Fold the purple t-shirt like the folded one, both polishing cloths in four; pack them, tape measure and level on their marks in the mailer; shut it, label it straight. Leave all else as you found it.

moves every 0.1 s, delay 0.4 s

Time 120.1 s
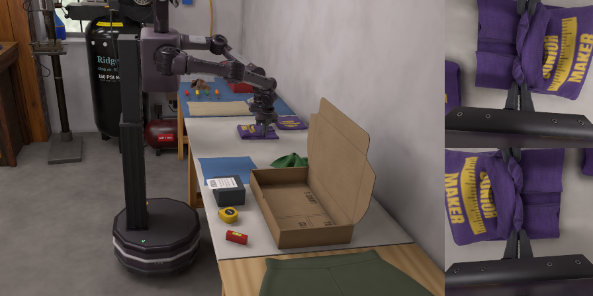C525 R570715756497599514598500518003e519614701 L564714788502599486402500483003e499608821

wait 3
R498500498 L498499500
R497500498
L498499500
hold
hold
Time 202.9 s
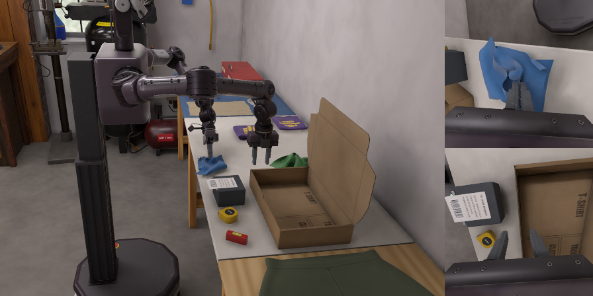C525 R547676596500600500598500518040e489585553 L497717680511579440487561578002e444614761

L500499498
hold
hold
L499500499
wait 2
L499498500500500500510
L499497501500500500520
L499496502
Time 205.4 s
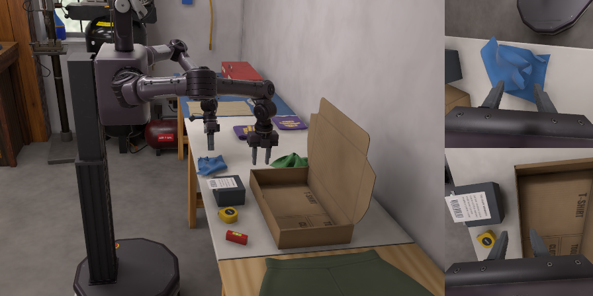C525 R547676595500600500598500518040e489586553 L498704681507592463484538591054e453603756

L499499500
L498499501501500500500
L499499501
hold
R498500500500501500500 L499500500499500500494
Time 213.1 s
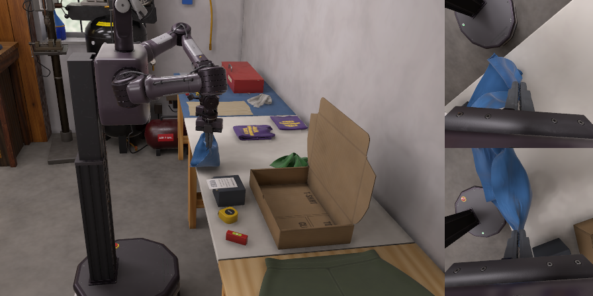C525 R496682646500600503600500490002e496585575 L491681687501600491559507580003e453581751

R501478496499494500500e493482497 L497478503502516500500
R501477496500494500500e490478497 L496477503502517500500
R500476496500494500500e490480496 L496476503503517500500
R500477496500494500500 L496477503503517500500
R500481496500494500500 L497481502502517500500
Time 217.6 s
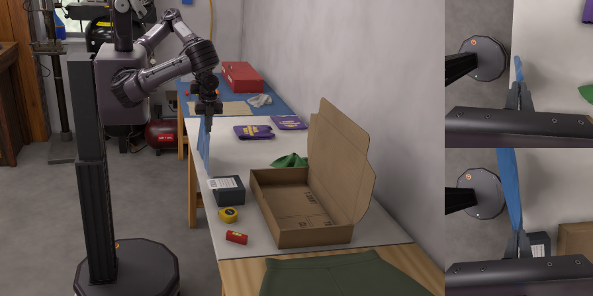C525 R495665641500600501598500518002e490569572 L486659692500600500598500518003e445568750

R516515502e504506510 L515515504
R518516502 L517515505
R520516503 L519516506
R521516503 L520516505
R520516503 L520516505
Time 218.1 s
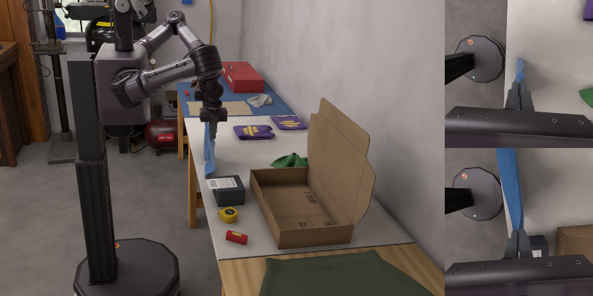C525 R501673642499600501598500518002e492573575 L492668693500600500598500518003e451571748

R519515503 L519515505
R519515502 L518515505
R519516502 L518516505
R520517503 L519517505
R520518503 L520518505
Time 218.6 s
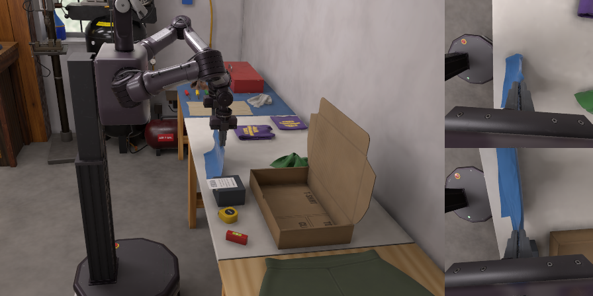C525 R512682644499600501598501518002e495579580 L503677695500600500598500518003e458575744

R519517503e502510516 L518517505e513519494
R516514502 L515514505
R512510501 L511510504
R507506500 L507507502
R503502499 L502503501
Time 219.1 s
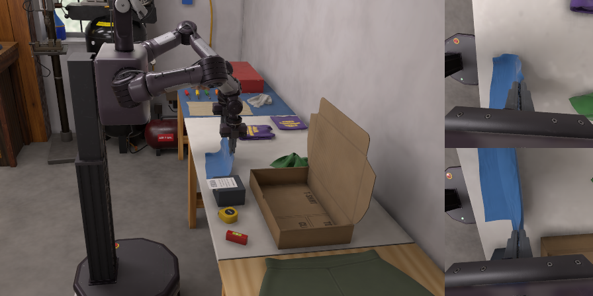C525 R523692646499600500598501517002e497585587 L514686697500600500598500518003e464582740

hold
R500500498
hold
R499500498 L499500501
R495501498 L498504501
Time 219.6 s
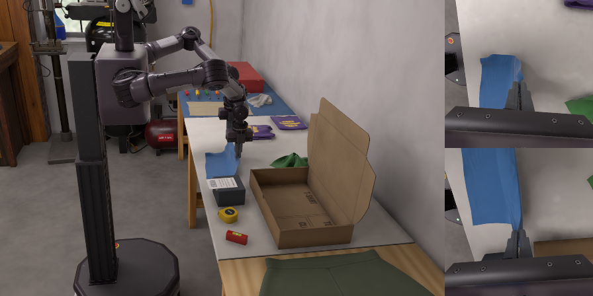C525 R528696647500600500598500518002e498587589 L519690698500600500598500518003e466585738

R490502499 L496509501
R486505499 L494513502
R483507498 L492515502
R482508498 L490516501
R483509498 L488515500
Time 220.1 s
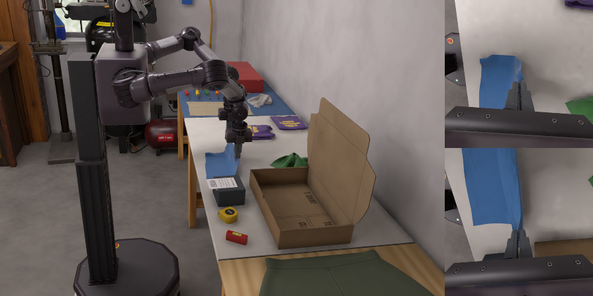C525 R527696647500600501598500518002e498588589 L518692698500600500598500518003e466586738

R483511498 L486514499
R482512498 L484514499
R483513497 L484514499
R484513497 L484514498e499513504
R485514497 L484514498e497517507
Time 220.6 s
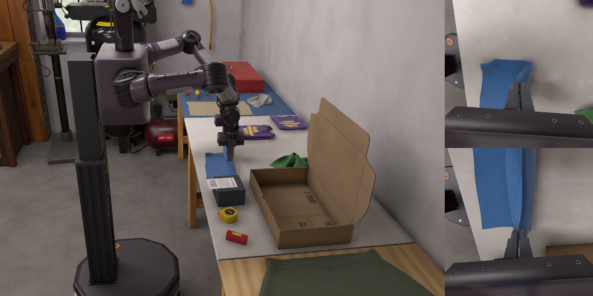C525 R517702647500600500598500518002e498591588 L513701699500600500598500518003e466590740

R486514497 L485514499e498516505
R487515497 L487515498
R487515496 L486516498e498515504
R487514496e500508504 L487515498e498518506
R488513496e500506505 L489513498e499514503
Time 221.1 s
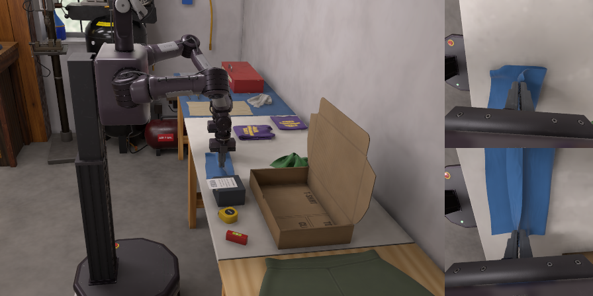C525 R509710647500600500598500518002e499595588 L505709699500600500598500518003e464597744

R492509497 L492509499
R495506498 L494506499
hold
L497502500
hold
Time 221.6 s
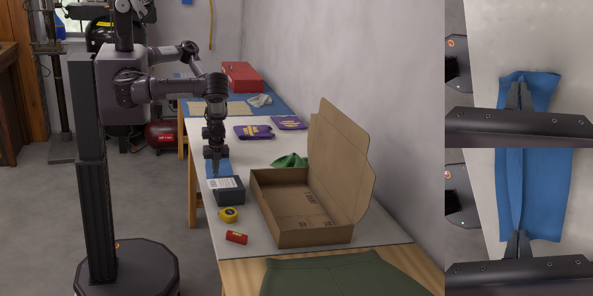C525 R503717646500600500598500517002e499599589 L499717698500600500598500518003e463604746

hold
R499501499 L498503500500501501500
R499503499 L498505500500501502500
R499504499499500501500 L497506501
R499504498499500502510 L497507501501500502510
R498502498500500501507 L495507501501500502506
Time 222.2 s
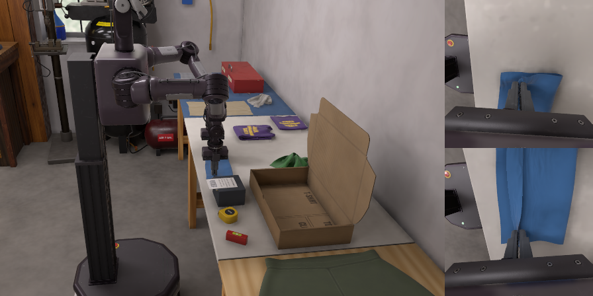C525 R502718646500600500598500518002e500600589 L498718698500600500598500518003e463604746

R496502498500500500513 L493506501501500501512
R494501498 L492506501
R493501497499500501521 L491506501500500502520
R495500499 L494502499500500501500
R495500499500500500513 L496499498500500500509
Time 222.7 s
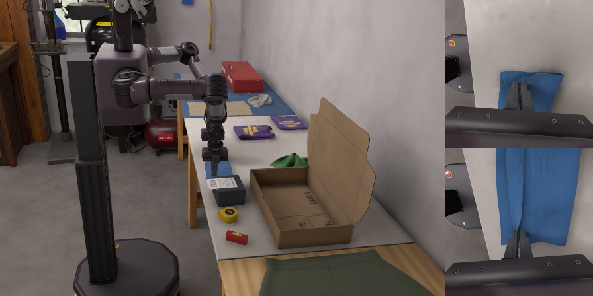C525 R502719646499600501598501517002e500601589 L498718697499600499598501517003e463605746

R495500499 L496500498
R495500498500500500508 L495500498500500500507
R494500498 L494499498
R495500499500500500507e501507496 L495499498500500500508
R495500499e501509495 L495500498
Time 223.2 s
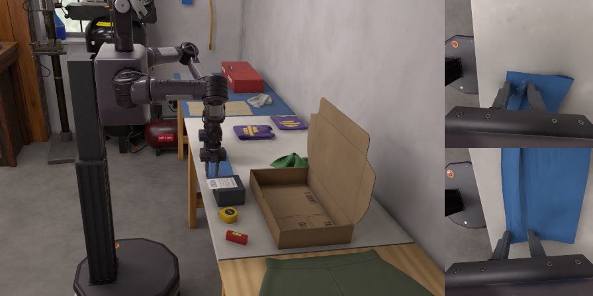C525 R499720645498600500598502517031e500601589 L495720697498600500598502517031e463605746

R495499498e501507496 L496499498
R496496499e500506494 L497496498
R498493499e501503495 L499492499
R499488499 L500487500
R500484499 L499484499
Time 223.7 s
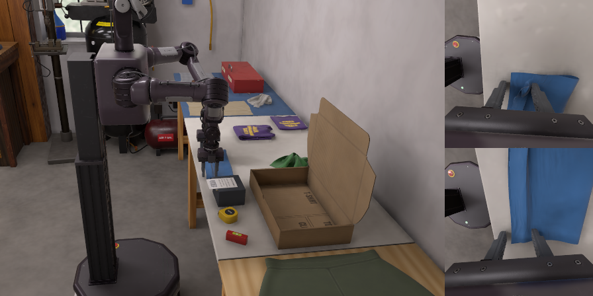C525 R497720645498600499598502517046e500603588 L493720697498600500598502517046e462605747

R500482500 L499482499
R499483499 L498483499
R499486499 L499486499
R499490500 L500490499
R499495499 L500495499
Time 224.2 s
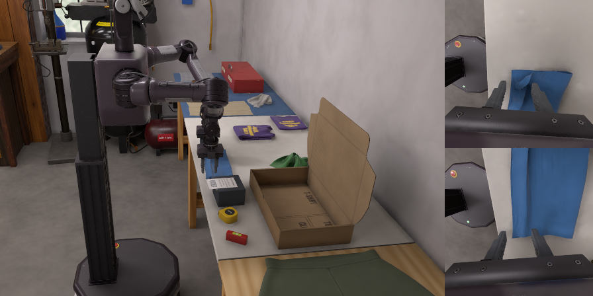C525 R496713645498600500598502517046e500601584 L492713697498600500598502517046e460602749

L499498500
hold
hold
L502500498500508499491
L504499497500515499483
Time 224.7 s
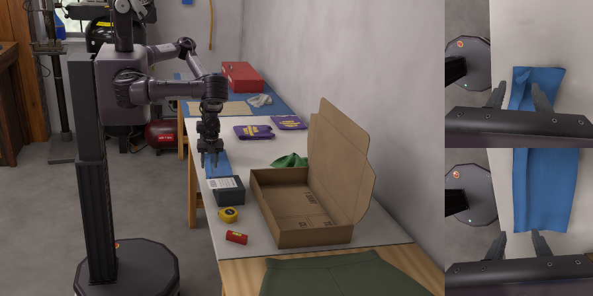C525 R496708645498600499598502517046e499599583 L492708697498600500598502517046e460600750

L507499496501518499500
L508499495501518499479
L507499495500518499500
L505499496500518499497
L502500497500516500500
L501501498500513501497e506496493
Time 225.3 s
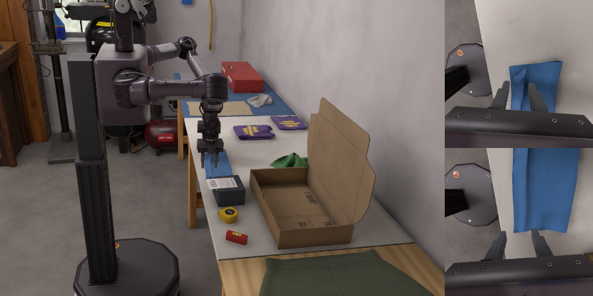C525 R496708645498600499598502517046e499599583 L495708696499600500600501495023e462598747

L502502498500512501500
L502504497501512500496
L502506496501512500500
L503506495500512501500
L503506496500512501500
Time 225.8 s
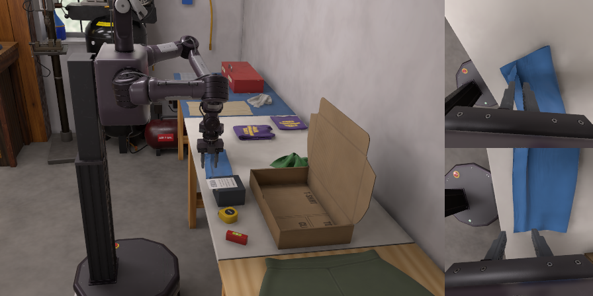C525 R496708645498600499598502517046e499599583 L497709694499600500594501466014e464596744

L502507497501513500497
L501507498501512500500
L501507498500511501500
L500508498500507501500
L499509499
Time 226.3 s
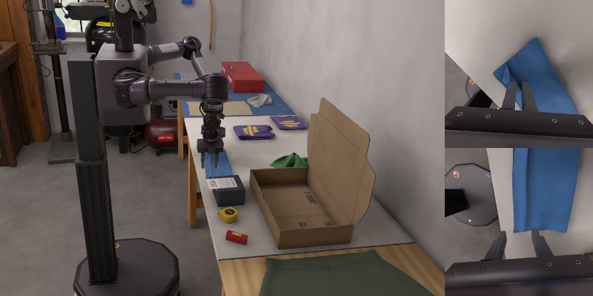C525 R496709645498600499598502517046e499599583 L499712692498600501583502445005e468597739

L499509500
L499509500500500499500
L499507500
L499504500
L499502499
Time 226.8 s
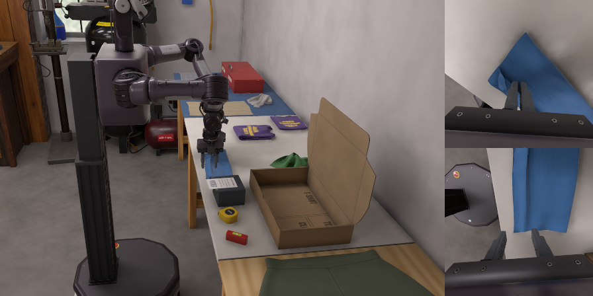C525 R496709645498600499598502517046e499599583 L499717692497600502575503434004e469600737

hold
L499501500
hold
L499501500500500500508
L498501501
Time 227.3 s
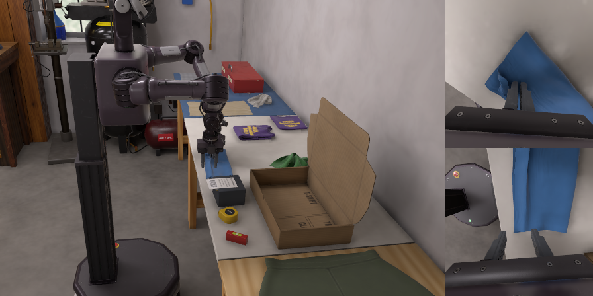C525 R496708645498600499598502517046e499599583 L499720692498600502575503434004e470601737

L496501502500500500517
L495501503
L494501504500500500525
L494501504
L494501503500500500509
L494501503
L494501503500500500509
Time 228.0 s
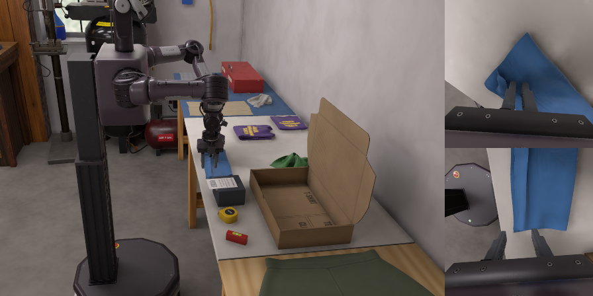C525 R496709645498600499598502517046e499599583 L499720693498600502575503434025e469601738

L494501504
L495501503500499500509
L494501503
L495501503501500501509
L494500503
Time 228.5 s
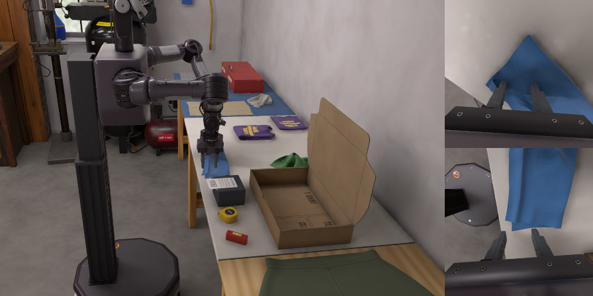C525 R496709645498600499598502517046e499599583 L496720694499600502575502434046e467601740

L495501503500500500509
L495501503
L495500503
L496496502
L498491501
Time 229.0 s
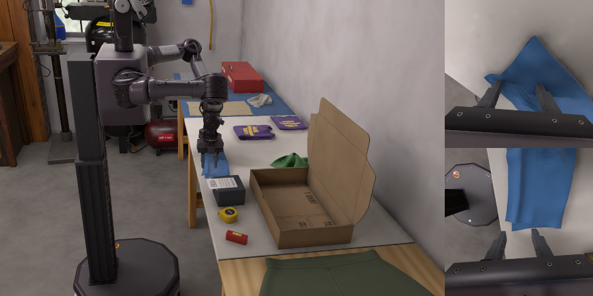C525 R496709645498600499598502517046e499599583 L494720696498600502575503434070e466600742

L499485499
L499480499
L499478499
L499479499
L499483500
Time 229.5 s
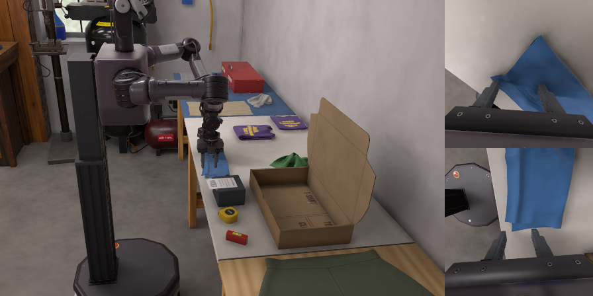C525 R496709645498600499598502517046e499599583 L493717698498600502575503434072e465598744

L499488499
L499494499
hold
hold
R500499500501491500496 L499500500500487500493
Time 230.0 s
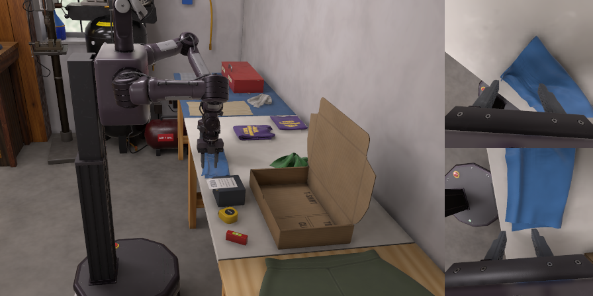C525 R496708645498600499598502517046e499599583 L493707697498600502575503434072e462592745

R500500501501483500492 L500500500500473500486
R500500503500481499500 L500500500500468499500
R500500505500480499490 L501500500501469499480e501505500
R500500506500480500500 L501501499500469499500
R501500505500481500495 L502501499500469499481
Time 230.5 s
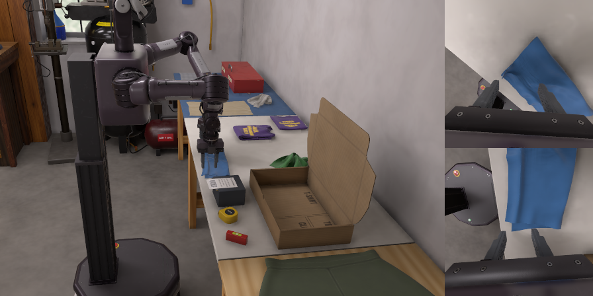C525 R497709645498600500596502526046e499598583 L493706697498600502584503445072e462594746

R501500506501481500500e498494513 L502501500500469500500
R500500508501480500496 L502501500500469500493
R501501508500480499500 L502501500501468499500
R501501509500481499496 L502502500501468499493
R501501509501481500500 L502502500500469499500
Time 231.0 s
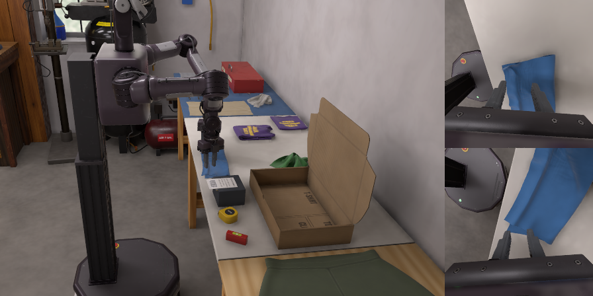C525 R497709648498600499580502560029e499595589 L494707698498600501600502502045e461597748

R502501508501481500496 L502502500500469499493
R501501508500480500500 L502503500500469500500
R501502508500480499495 L502503500500469500494e502506499
R501502507501481499500 L503503499500469499500
R500502506501481500497 L502503499500469499493
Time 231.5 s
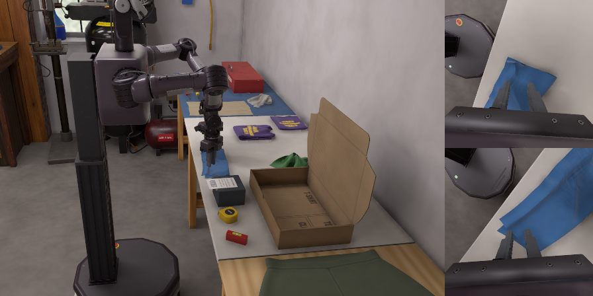C525 R499710653499600500552501585017e498593596 L496708698499600500581501559025e460602750

R500502505500481500500 L501504500501469499500
R500502504500481500500 L501504499501469499496
R500503502501481500500e499504505 L500504499500469500500
R500502501501482500500 L500503499500471500500
R499501500500489500500 L500502499500482499500
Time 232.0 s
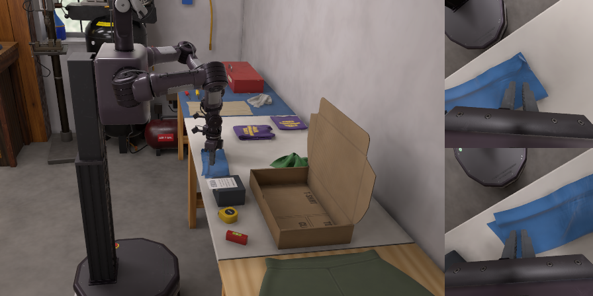C525 R500711658500600500516500599008e497592602 L498711698500600500533500594011e459606750

R499500499500496499503e501504499 L499500499500494499500
R499499499500499499503e501505499
R499499499500500500503e500502501
R500499499500501500503
R500500499501501500503
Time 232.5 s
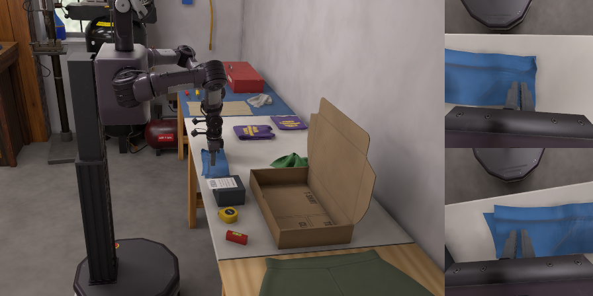C525 R500713659500600500488500599008e497593603 L498713698500600500488500599004e458610751

R499500499501500500496
hold
hold
hold
hold
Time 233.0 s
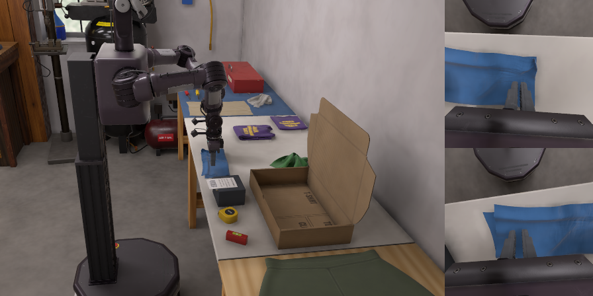C525 R500713659500600500488500599011e497593603 L498713698500600500488500599004e458610751

hold
R499504499 L500504499
R499509499 L500509499
R499512499 L499513499
R500513499e501514502 L498514499
R500512498e502516498 L499511499
